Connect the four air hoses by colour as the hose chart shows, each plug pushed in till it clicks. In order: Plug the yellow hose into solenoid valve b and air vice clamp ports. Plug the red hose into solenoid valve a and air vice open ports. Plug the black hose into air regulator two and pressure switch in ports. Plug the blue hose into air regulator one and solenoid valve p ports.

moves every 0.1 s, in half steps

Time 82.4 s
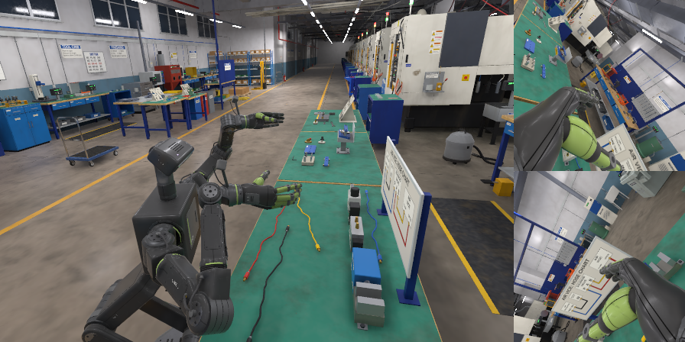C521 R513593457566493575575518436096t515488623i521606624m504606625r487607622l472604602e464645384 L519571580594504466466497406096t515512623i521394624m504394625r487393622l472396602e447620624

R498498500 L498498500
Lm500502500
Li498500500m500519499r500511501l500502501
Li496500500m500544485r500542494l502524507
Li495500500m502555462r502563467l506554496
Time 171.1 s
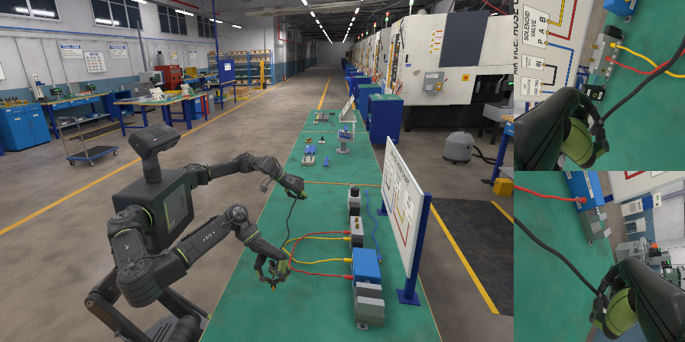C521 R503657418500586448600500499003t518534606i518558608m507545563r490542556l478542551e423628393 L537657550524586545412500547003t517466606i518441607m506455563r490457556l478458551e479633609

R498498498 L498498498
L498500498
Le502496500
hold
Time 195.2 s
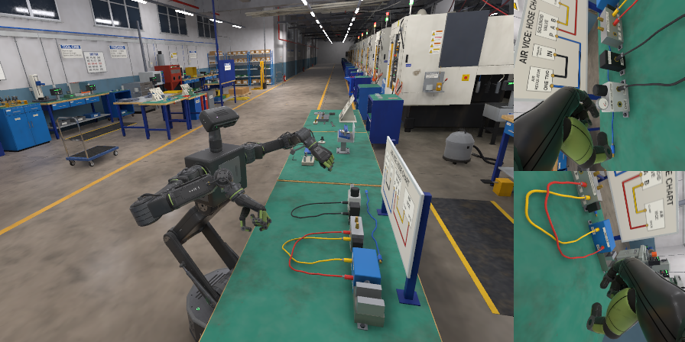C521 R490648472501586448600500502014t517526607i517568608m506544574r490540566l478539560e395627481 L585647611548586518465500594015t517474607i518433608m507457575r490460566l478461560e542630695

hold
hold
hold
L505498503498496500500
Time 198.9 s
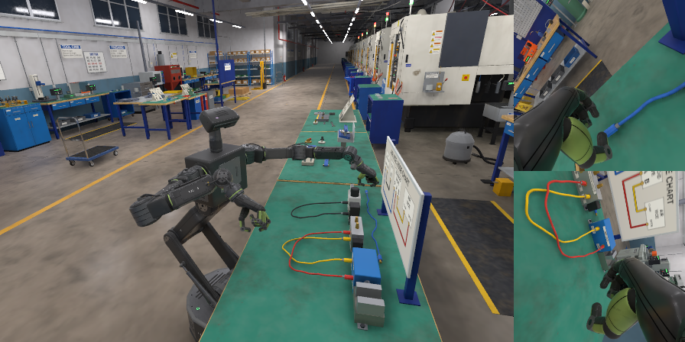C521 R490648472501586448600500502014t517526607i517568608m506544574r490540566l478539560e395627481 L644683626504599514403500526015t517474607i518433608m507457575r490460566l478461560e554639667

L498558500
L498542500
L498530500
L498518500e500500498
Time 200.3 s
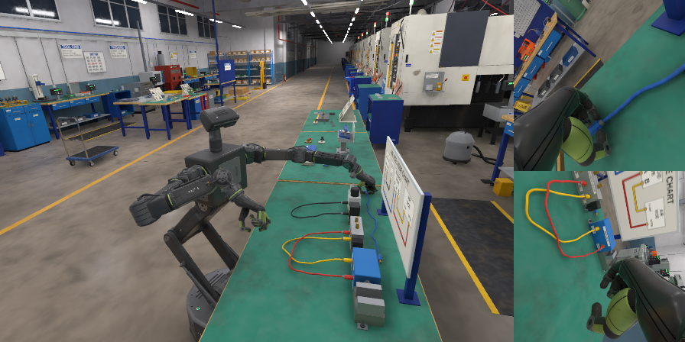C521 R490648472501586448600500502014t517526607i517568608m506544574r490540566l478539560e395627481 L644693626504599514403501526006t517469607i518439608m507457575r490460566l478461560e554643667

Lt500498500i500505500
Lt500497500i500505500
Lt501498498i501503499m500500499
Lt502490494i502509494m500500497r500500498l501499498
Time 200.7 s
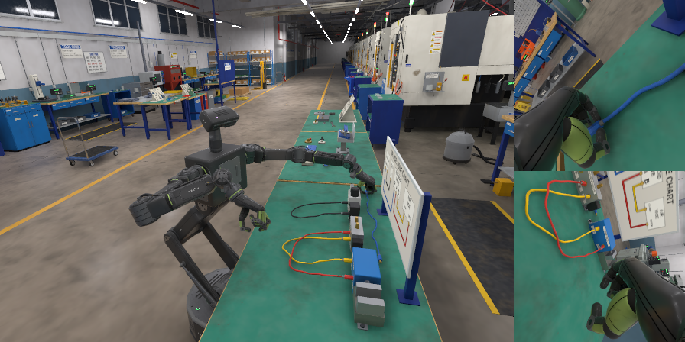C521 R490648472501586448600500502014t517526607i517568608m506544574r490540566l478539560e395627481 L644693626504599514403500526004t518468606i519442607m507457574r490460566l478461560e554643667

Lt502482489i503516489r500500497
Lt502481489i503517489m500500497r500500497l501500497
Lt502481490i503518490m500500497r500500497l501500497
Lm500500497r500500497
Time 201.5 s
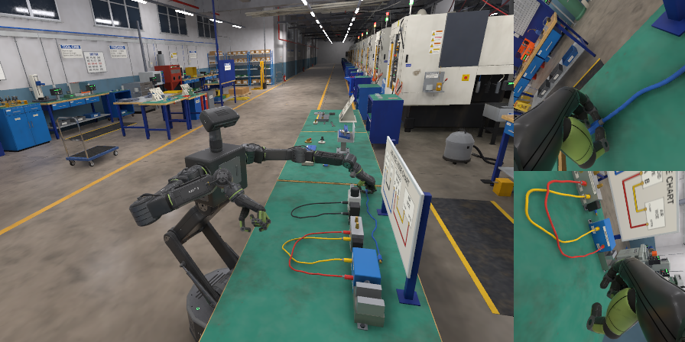C521 R490648472501586448600500502014t517526607i517568608m506544574r490540566l478539560e395627481 L643691626504599514403500526001t517466605i519443607m507456566r490460559l479460554e554643667

L498464502t502487493i503513492m500500497l500499498
L498454502t501492496i502509495m500500497r500499498l500499498
L499444504i502509496m500499498r500499498l500499498
L497436507502500500500
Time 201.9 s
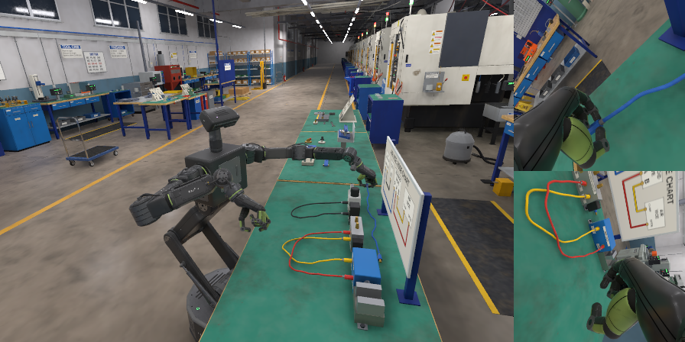C521 R490648472501586448600500502014t517526607i517568608m506544574r490540566l478539560e395627481 L644681626504599514403500526002t518466606i519442608m507456563r490459556l478459551e554640668

L495428507504502497500t501492496m500499499r500498499l500499499
L493420505505504495500
L491416504507508493500
L489412504510510490500
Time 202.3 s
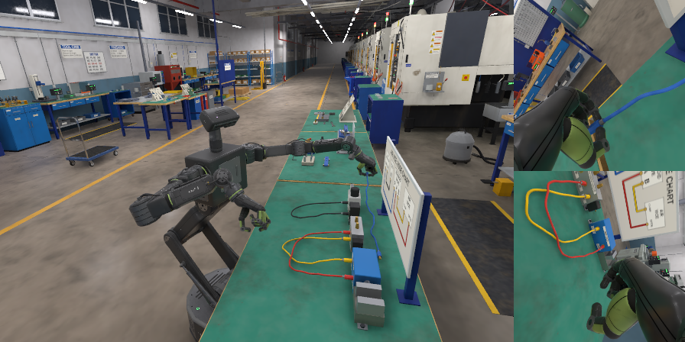C521 R490648472501586448600500501014t517526607i517568608m506544574r490540566l478539560e395627481 L642664628509598519405503531002t518466606i519442608m507455562r490457556l478458550e554634669

L487412505512510488500
L483414505514512487500e493466516
L480416504517516485500
L478416504519518482500
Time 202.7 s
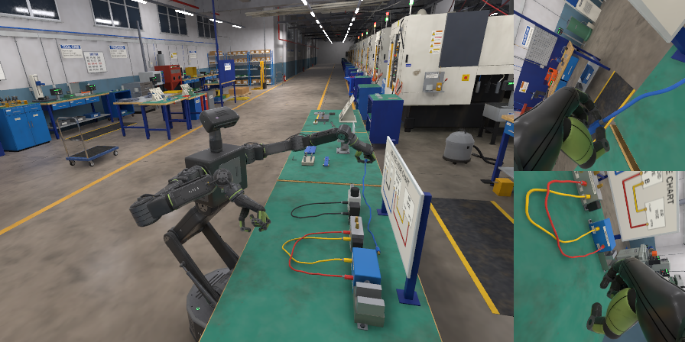C521 R490648472501586448600500502014t517526607i517568608m506544574r490540566l478539560e395627481 L640645629523593528409510541002t518466606i519442608m507455562r490457556l478458550e553627673

L476420502519518480500
L476422502521520480500
L474420503521520480500
L474418503521520480500
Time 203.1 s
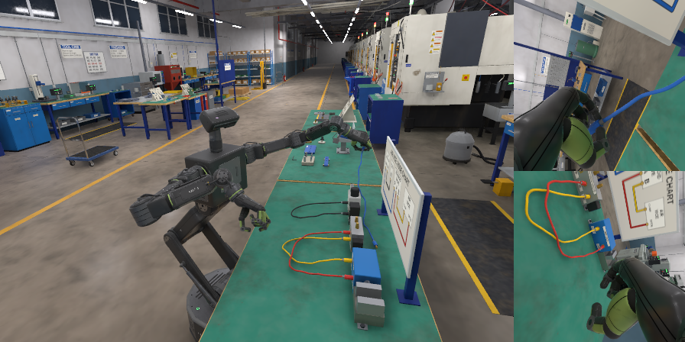C521 R490648472501586448600500502014t517526607i517568608m506544574r490540566l478539560e395627481 L635627630542583537419516556002t518466606i519442608m507455562r490457556l478458550e551623677

L474414505521520480500
L474412505521518480500
L474410503519518480500e492474510
L474406503519518482500e491468506
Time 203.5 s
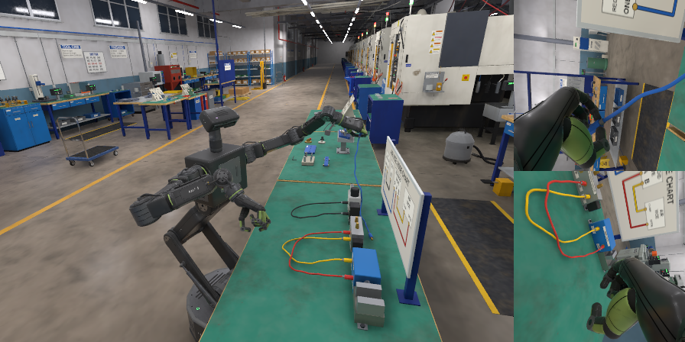C521 R490648472501586448600500502014t517526607i517568608m506544574r490540566l478539560e395627481 L631607630560569541431518570002t518466606i519442608m507455562r490457556l478458550e549618679

L474404505519518482500
L474402505519518482500
L477398506519518480500
L477398506519518480500
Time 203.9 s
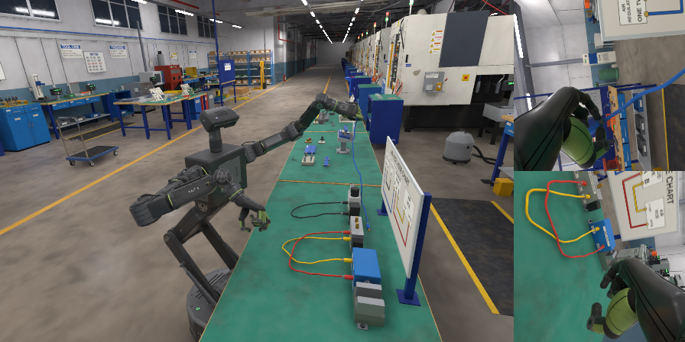C521 R490648472501586448600500502014t517526607i517568608m506544574r490540566l478539560e395627481 L626585632574553541444515581002t518466606i519442608m507455562r490457556l478458550e548612679

L475398507517516483500
L474398505517516483500t501493497i501510494
L475398507519518480500e490460490
L475400507519518480500e486456492
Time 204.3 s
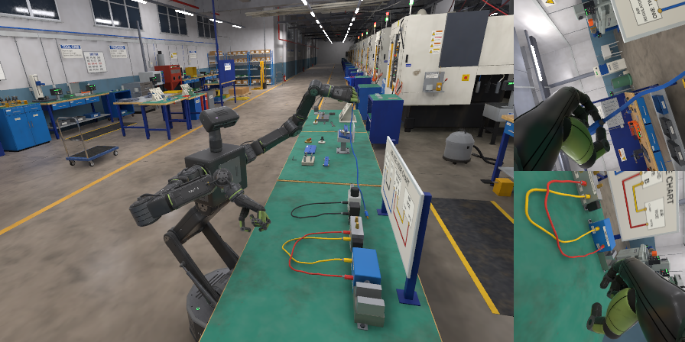C521 R490648472501586448600500502014t517526607i517568608m506544574r490540566l478539560e395627481 L622562632586536537457510590003t518467606i519442607m507455562r490457556l478458550e546604676

L471404509517518483500t501491496i502510494
L465412511513520483500t501489495i502511494
L462420513511520484500
L458428514512520486500
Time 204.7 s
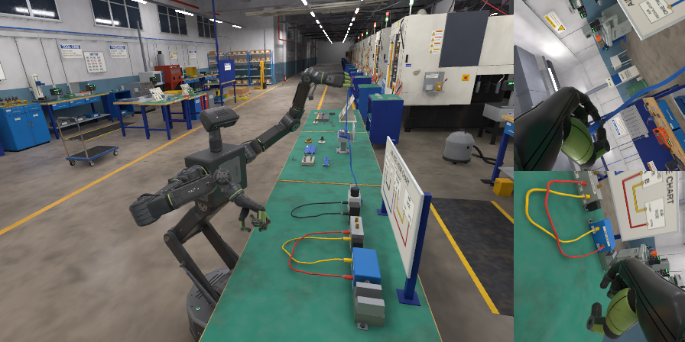C521 R490648472501586448600500501014t517526607i517568608m506544574r490540566l478539560e395627481 L615543634594522526472505596003t518467606i518443607m507455562r490457556l478458550e543596675

L452438515510520486500t501491496i502509495
L448444514508522488500t501492496
L446454516506522491500
L444462516504520491500t501489495i502511494
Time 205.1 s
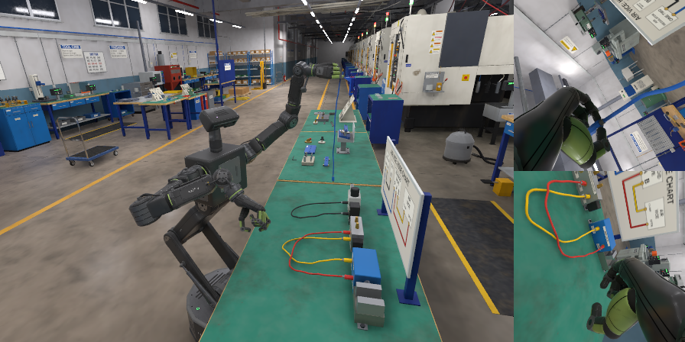C521 R490648472501586448600500502014t517526607i517568608m506544574r490540566l478539560e395627481 L604532636599512511488501599003t518467606i519443607m507455562r490457556l478458550e540592676

L446472516502520491500t501487493i502513492
L450480515501518494500t502485492i503515491
L456486514499516496500t502483490i502516489
L461490511500514498500t503481489i503518488e489498516
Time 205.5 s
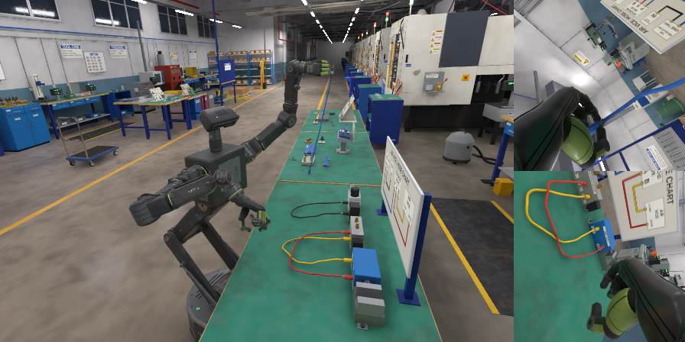C521 R490648472501586448600500502014t517526607i517568608m506544574r490540566l478539560e395627481 L594528639600508498502500600002t518466606i519443607m507455562r490457556l478458550e538592680

L469490508500510498500t502480489
L475492509500508498500
L483494505
L491496504500504500500
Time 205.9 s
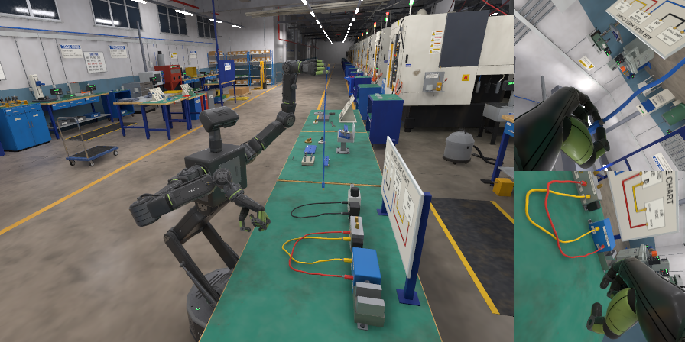C521 R490648472501586448600500502014t517526607i517568608m506544574r490540566l478539560e395627481 L589527640600506493507500600002t518466606i519443607m507455562r490457556l478458550e537592682

L494496501
hold
hold
hold
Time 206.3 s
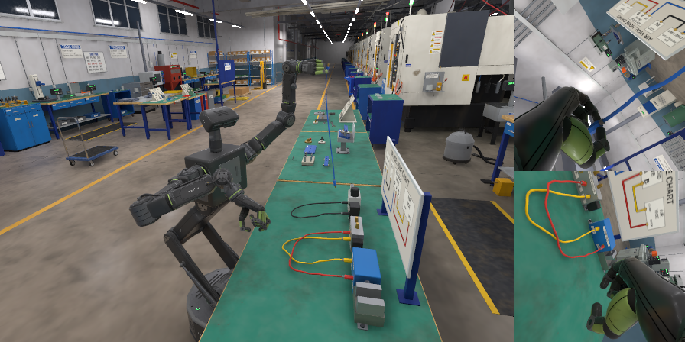C521 R490648472501586448600500502014t517526607i517568608m506544574r490540566l478539560e395627481 L589526640599507492508500600002t518466606i519443607m507455562r490457556l478458550e537591682

hold
hold
L500500500
hold
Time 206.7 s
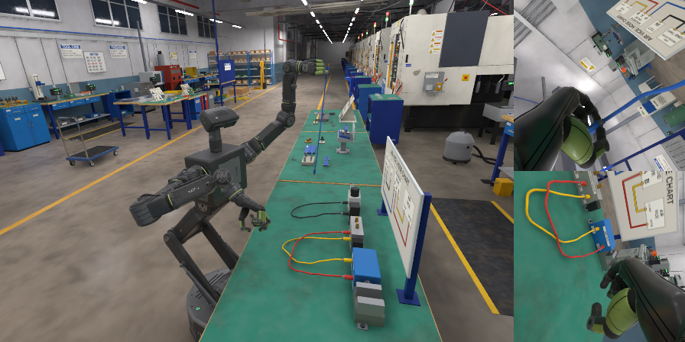C521 R490648472501586448600500502014t517526607i517568608m506544574r490540566l478539560e395627481 L589527640599507492508500600002t518466606i519443607m507455562r490457556l478458550e537592682

hold
hold
hold
hold
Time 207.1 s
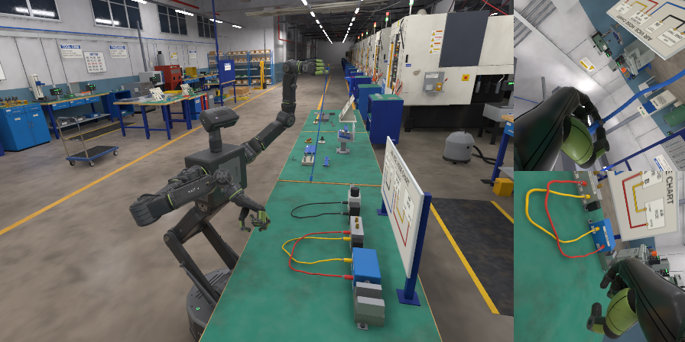C521 R490648472501586448600500502014t517526607i517568608m506544574r490540566l478539560e395627481 L589527640599507492508500600002t518466606i519443607m507455562r490457556l478458550e537592682

hold
L498498498
L495498497
L494498491
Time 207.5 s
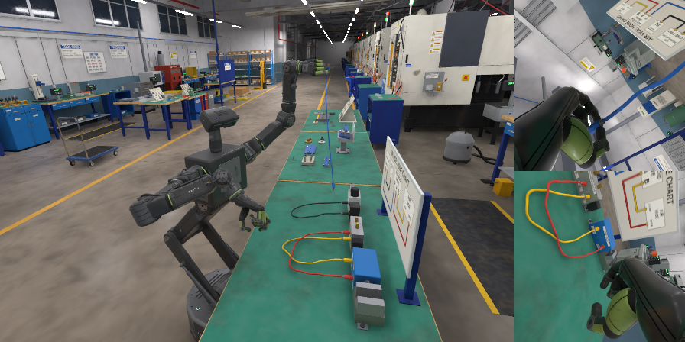C521 R490648472501586448600500502014t517526607i517568608m506544574r490540566l478539560e395627481 L589527639599507492508501600002t518466606i519443607m507455562r490457556l478458550e537592682

L494498487500502500500
L490498481
L488496478500504500500
L487496474500504500500
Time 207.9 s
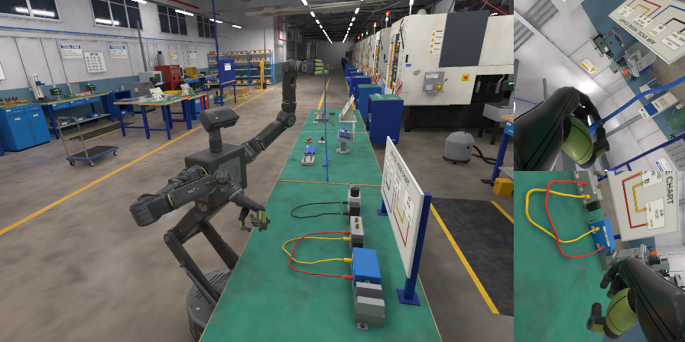C521 R490648472501586448600500502014t517526607i517568608m506544574r490540566l478539560e395627481 L587526635599507490510500600002t518466606i519443607m507455562r490457556l478458550e537591681

L486498470500504500500
L485498464500506500500
L482498461500506500500
L482496457500506500500
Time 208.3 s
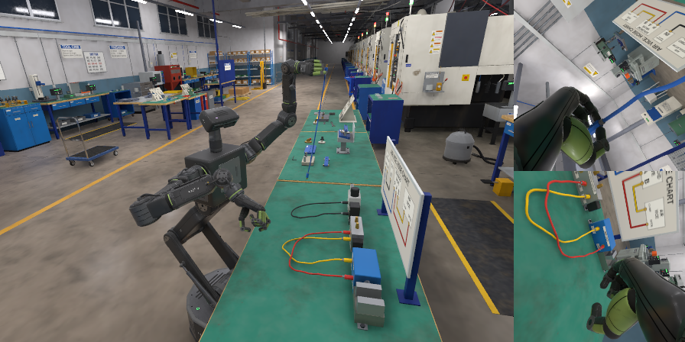C521 R490648472501586448600500502014t517526607i517568608m506544574r490540566l478539560e395627481 L584526626599507486514500599002t518466606i519443607m507455562r490457556l478458550e538590678

L479496453500508500500
L478496447500508500500
L477496443500508500500e503490481
L477498439500508500500e501490482
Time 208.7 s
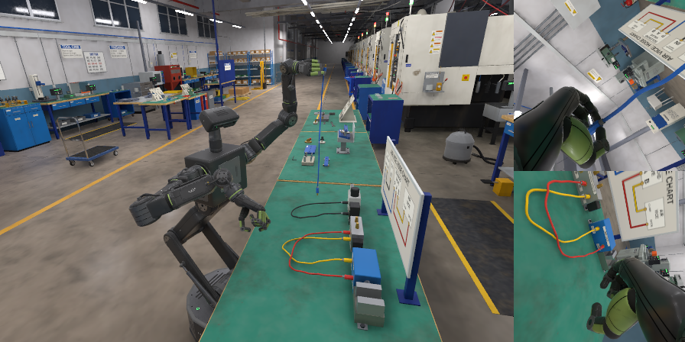C521 R490648472501586448600500502014t517526607i517568608m506544574r490540566l478539560e395627481 L579526614598507480520500598002t518466606i519443607m507455562r490457556l478458550e539588673

L475498440500510500500
L474498438500510500500
L474496438500510500500
L474496438500510498500
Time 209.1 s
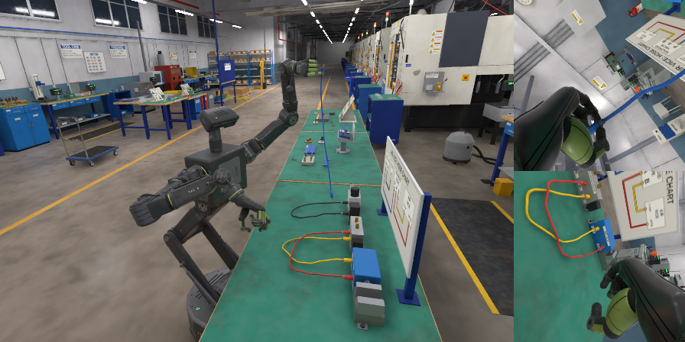C521 R490648472501586448600500501014t517526607i517568608m506544574r490540566l478539560e395627481 L574526599596507473527500596002t518466606i519443607m507455562r490457556l478458550e539586667

L474496438500510498500
L475498440500508500500
L475498444500508500500
L478496449500508500500
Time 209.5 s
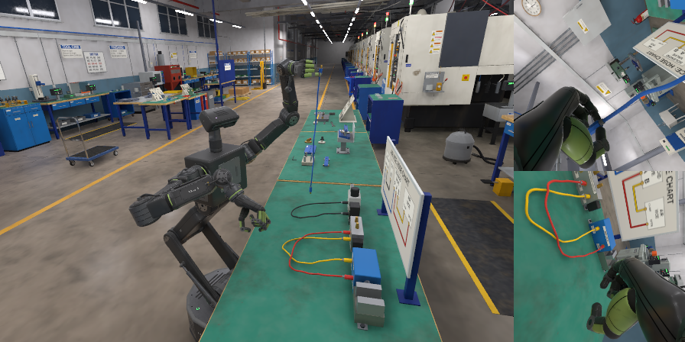C521 R490648472501586448600500501014t517526607i517568608m506544574r490540566l478539560e395627481 L569526585594507467533500594002t518466606i519443607m507455562r490457556l478458550e540584660

L479496453500508500500
L480498457500506500500
L483498462498506500500e495492483
L486498468498506500500
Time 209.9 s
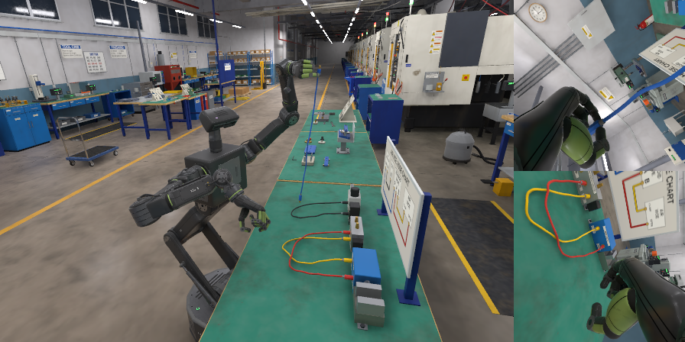C521 R490648471501586448600500502014t517526607i517568608m506544574r490540566l478539560e395627481 L565526575592507463538500593002t518466606i519443607m507455562r490457556l478458550e539582654

L487496472500504498500
L487496476500504498500
L490498479500504500500
L491498485
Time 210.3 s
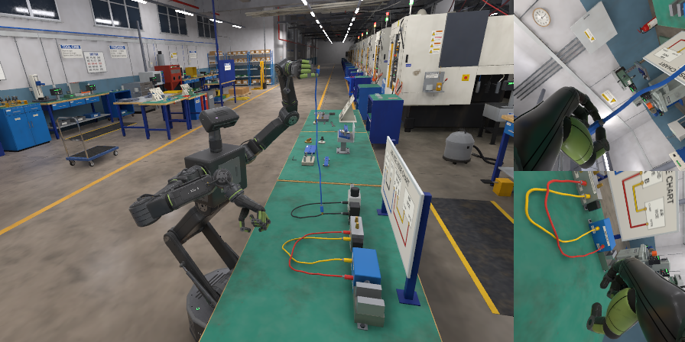C521 R490648471501586448600500502014t517526607i517568608m506544574r490540566l478539560e395627481 L563525569591507460540500592002t518466606i519443607m507455562r490457556l478458550e538581650

L494498489500502500500
L495498495
L496498499
hold
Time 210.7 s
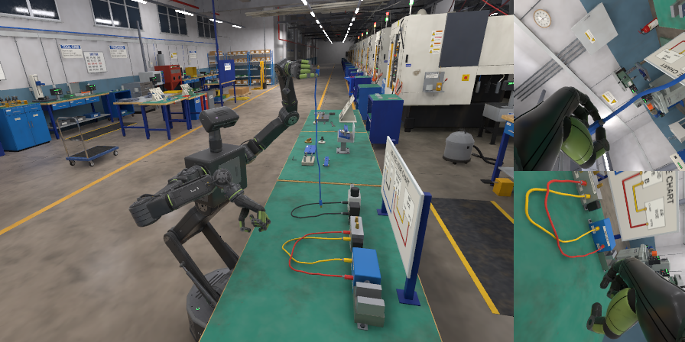C521 R490648471501586448600500502014t517526607i517568608m506544574r490540566l478539560e395627481 L562525567591507459541500591002t518466606i519443607m507455562r490457556l478458550e538581648

hold
hold
hold
hold
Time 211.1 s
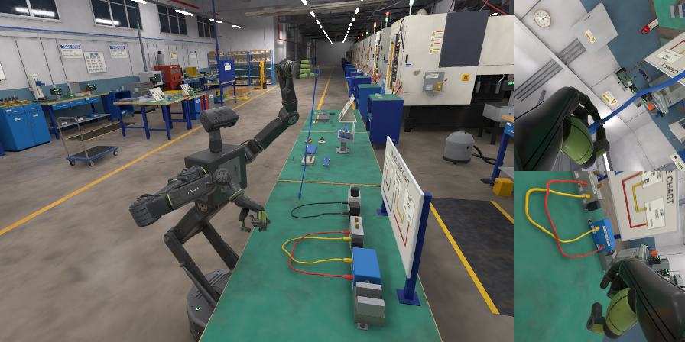C521 R490648471501586448600500502014t517526607i517568608m506544574r490540566l478539560e395627481 L562525567591507459541500591002t518466606i519443607m507455562r490457556l478458550e538581648

L499498506
hold
hold
hold
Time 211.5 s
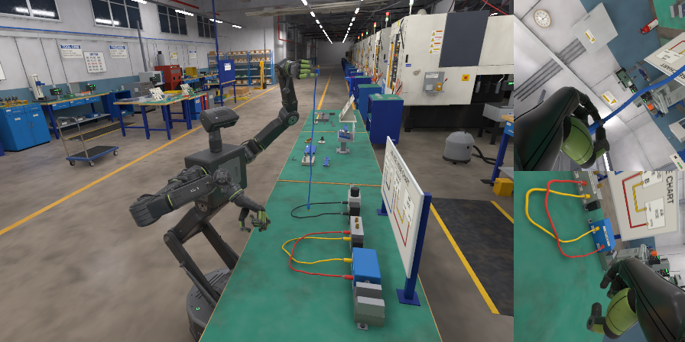C521 R490648471501586448600500502014t517526607i517568608m506544574r490540566l478539560e395627481 L562525567591507459541500591002t518466606i519443607m507455562r490457556l478458550e538581648

hold
B499498502
B495490508
B490479519
